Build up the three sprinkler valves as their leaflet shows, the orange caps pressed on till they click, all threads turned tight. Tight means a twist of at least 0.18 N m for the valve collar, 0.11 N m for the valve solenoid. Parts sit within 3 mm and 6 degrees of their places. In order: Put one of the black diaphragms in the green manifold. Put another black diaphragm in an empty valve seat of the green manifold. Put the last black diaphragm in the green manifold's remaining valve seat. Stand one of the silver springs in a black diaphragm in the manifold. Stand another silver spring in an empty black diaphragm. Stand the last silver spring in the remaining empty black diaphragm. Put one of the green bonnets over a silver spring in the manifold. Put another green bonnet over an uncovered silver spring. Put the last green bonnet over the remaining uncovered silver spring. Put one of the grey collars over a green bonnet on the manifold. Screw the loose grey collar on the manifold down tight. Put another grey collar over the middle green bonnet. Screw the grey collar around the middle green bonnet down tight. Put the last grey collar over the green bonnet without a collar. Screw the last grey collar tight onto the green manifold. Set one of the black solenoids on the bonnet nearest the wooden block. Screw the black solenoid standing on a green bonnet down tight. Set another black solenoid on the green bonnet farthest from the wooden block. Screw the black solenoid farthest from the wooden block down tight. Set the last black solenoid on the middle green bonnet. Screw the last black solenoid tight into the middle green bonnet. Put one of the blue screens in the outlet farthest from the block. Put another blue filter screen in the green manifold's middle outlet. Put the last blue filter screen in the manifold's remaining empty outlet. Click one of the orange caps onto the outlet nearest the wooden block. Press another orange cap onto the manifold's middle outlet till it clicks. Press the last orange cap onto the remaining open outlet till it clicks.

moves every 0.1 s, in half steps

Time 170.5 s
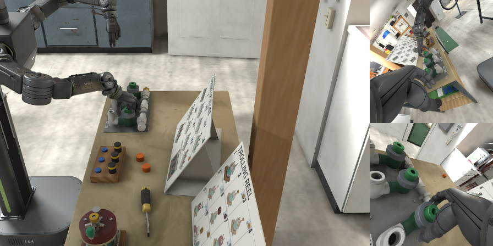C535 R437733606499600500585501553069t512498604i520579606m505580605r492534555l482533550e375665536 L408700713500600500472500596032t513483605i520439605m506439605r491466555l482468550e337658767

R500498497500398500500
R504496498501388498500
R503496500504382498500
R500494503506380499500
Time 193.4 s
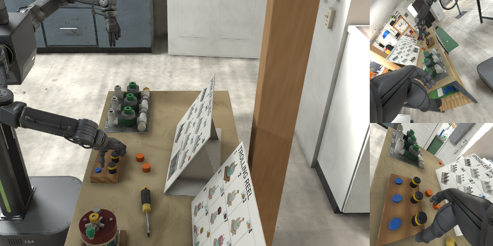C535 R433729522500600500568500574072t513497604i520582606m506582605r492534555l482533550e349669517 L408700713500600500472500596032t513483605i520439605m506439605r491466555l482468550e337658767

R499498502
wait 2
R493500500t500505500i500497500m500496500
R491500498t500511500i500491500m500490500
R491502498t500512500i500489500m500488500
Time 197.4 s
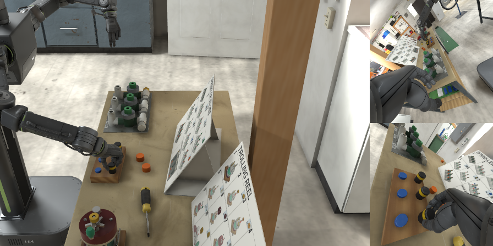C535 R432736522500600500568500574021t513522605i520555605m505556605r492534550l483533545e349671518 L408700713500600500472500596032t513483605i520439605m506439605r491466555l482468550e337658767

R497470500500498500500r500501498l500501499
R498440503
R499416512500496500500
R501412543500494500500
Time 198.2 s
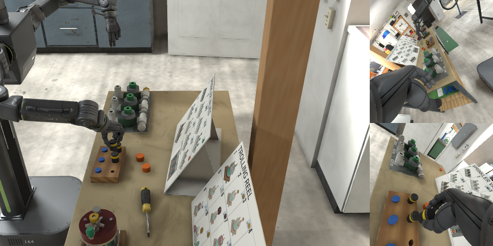C535 R433718536500600499564501576021t512522604i520555605m505556605r491535547l482535543e347666517 L408700713500600500472500596032t513483605i520439605m506439605r491466555l482468550e337658767

R505472632503492500500
R506474634503492500500
R506478634
R506482634500494500500
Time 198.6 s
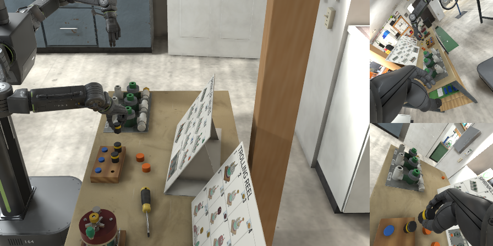C535 R435714557500600500562500579021t512522604i520555605m505556605r491535547l482535543e351664518 L408700713501600500472500596032t513483605i520439605m506439605r491466555l482468550e337658767

R505484635500494500500e553484529
R505488635501492498500e555480533
R503492634
R503494634501494498500
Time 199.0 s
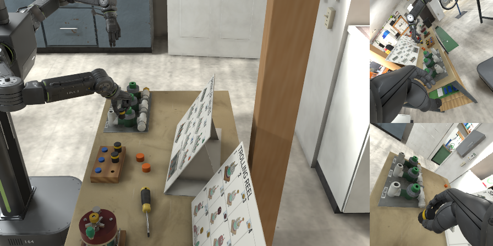C535 R436712579500600500559501581021t512522604i520555605m505556605r491535547l482535543e359662523 L408700713500600500472500596032t513483605i520439605m506439605r491466555l482468550e337658767

R505500632500494500500
R505508628502492501500
R504516617
R502522588501494498500e550498547
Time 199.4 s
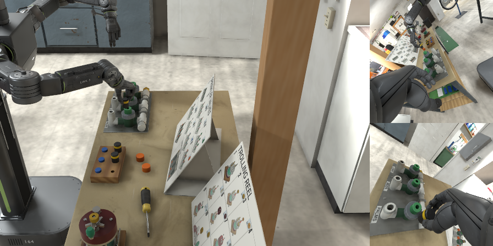C535 R437713599499600499556501583021t512522604i520555605m505556605r491535547l482535543e370660531 L408700713500600500472500596032t513483605i520439605m506439605r491466555l482468550e337658767

R500526557
R499520529501498498500
hold
hold
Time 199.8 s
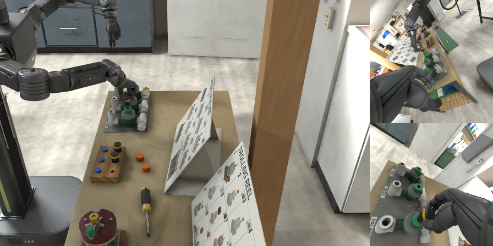C535 R437717607500600500554500584021t512522604i520555605m505556605r491535547l482535543e374660535 L408700713501600500472500596032t513483605i520439605m506439605r491466555l482468550e336657767

hold
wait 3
R497498498
R498498496
hold
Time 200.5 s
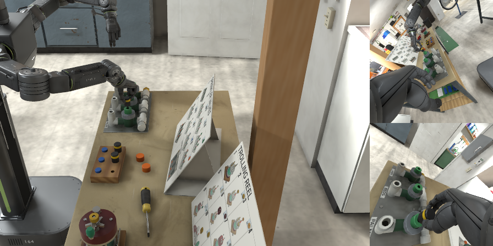C535 R437717607500600500554500584021t512522604i520555605m505556605r491535547l482535543e374661535 L408700713500600500472500596032t513483605i520439605m506439605r491466555l482468550e336657767

hold
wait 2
R498500499
R498502499
R498506499
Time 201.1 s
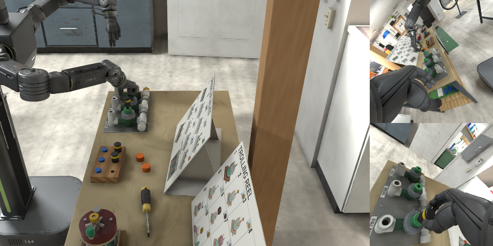C535 R438717607500600500555500584021t512522604i520555605m505556605r491535547l482535543e374661535 L408700713500600500472500596032t513483605i520439605m506439605r491466555l482468550e336657767

R498510499
R498512499
R497514498500510500500
R497510498500546500500
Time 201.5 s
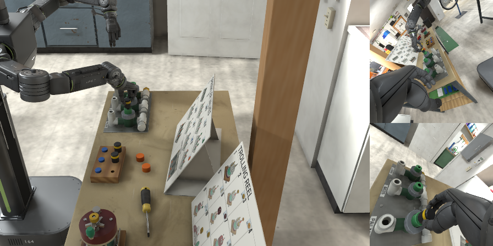C535 R438719606500600500557500582021t512522604i520556605m505556605r491535547l482535543e374662535 L408700713500600500472500596032t513483605i520439605m506439605r491466555l482468550e336657767

R497506498499584502500
R497502498500616500500
R498502499501634498500
R500500500501644496500e541490550
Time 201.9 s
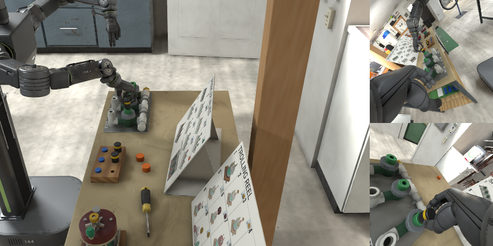C535 R437720606498600500594502535021t511523604i520556605m505556605r491535547l482535543e374658536 L408700713500600500472500596032t513483605i520439605m506439605r491466555l482468550e336657767

R501500498499644494500e552484568
R501500498499610494500
hold
hold
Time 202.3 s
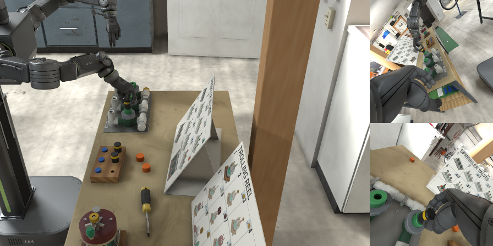C535 R438720607500600500598500480021t511522604i520555605m505556605r491535547l482535543e381656544 L408700713500600500472500596032t513483605i520439605m506439605r491466555l482468550e337657767

R500500497498510499500
hold
Rt504519495r500501499
Rt503515496i499492498m500494498
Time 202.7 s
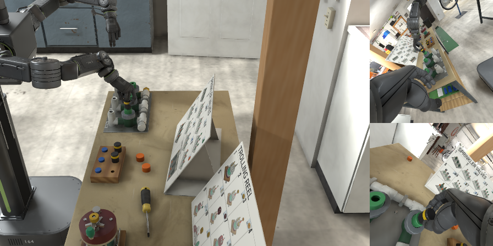C535 R438720606500600500597500477021t511522604i520555605m505556605r491536547l482535543e381656546 L408700713501600500472500596032t513483605i520439605m506439605r491466555l482468550e337657767

R497500498500498500500t501506499i500497500m500498500r500501500
R497498498500496500500t499500500i500501500m500501500r500499500
Rt499499500i500501500m500501500
Rt500498500i500502500m500502500
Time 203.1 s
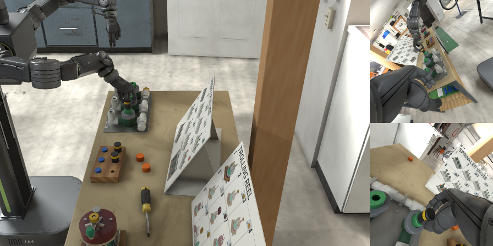C535 R438720606500600500598500479025t511520604i520557605m505558605r491535547l482535543e381656545 L408700713500600500472500596032t513483605i520439605m506439605r491466555l482468550e337657767

Rt500498500i500502500m500502500
R498498499500494500500t500495500i499505500m500505500r500500501l500500501
R498500499502460501500t501490500i500510500m500510500r500498502l500500502e484496478
R498500499502416501500t501488500i500513500m500513500r500499505l500499502
R497500498502382501500l501498505
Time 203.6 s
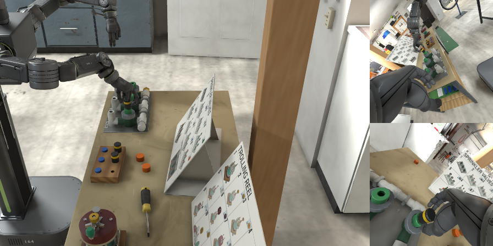C535 R438720607499600500600501497043t512511604i520567606m505567605r492534550l482534545e379656542 L408700713500600500472500596032t513483605i520439605m506439605r491466555l482468550e336657767

R495498496503364500500m501505500r500500503
R498496496502362497500i500502500r500500502l500500503
R502496497504368495500r500500502l500500502
R518492506506396495500
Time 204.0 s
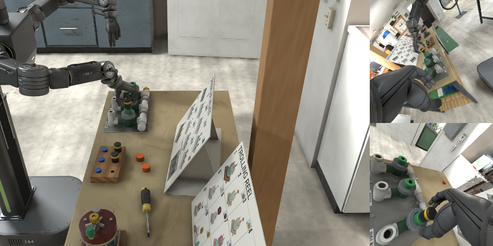C535 R437720606498600498576503565053t512506604i520572606m506572605r492534553l482533549e374657536 L408700713501600500472500596032t513483605i520439605m506439605r491466555l482468550e336657767

R535490520506434495500r500500502e527520527
R529490528e528508530
R506492532e519496524 Le502506501
R486496532
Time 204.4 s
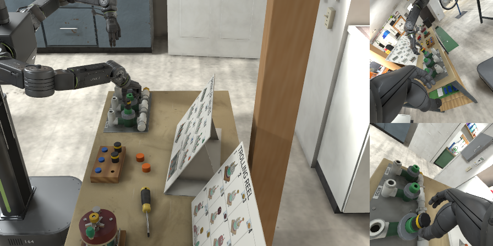C535 R441719610500600500555500584056t511503604i520572606m506572605r492534555l482533550e377659539 L408700713500600500472500596032t513483605i520439605m506439605r491466555l482468550e336657767

R481498536500500500500
R492498538t504506501
R505498541t505508501
R524498532t503511501
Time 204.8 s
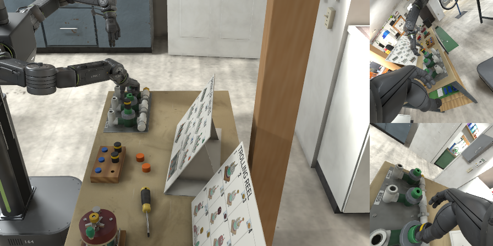C535 R439719615500600500555500584062t515498604i520572606m506572605r492534555l482533550e379658542 L408700712501600500472500596032t513483605i520439605m506439605r491466555l482468550e337658767

R533498519t499513500
R537500497t496513500
R533500479t493509500
R518502466t494503500
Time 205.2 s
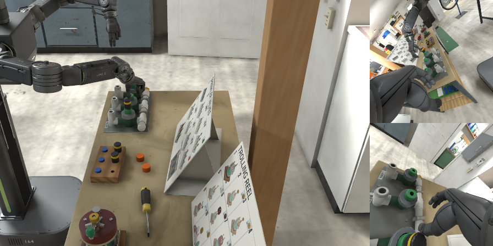C535 R445719617500600500555500584047t515512604i520572606m506572605r492534555l482533550e382660545 L408700713500600500472500596032t513483605i520439605m506439605r491466555l482468550e337658767

R500498460t495499500
R482498467t497497500
R468500476t499494500e482492477
R461500489t502491500
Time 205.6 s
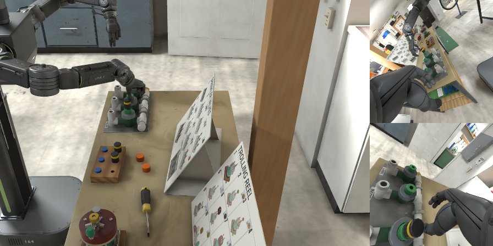C535 R445719611500600500555500584043t507516604i520572606m506572605r492534555l482533550e379660542 L408700713500600500472500596032t513483605i520439605m506439605r491466555l482468550e336658767

R459500505t504489500
R465500521t509488501
R477498535t512492501
R495498541t515498501
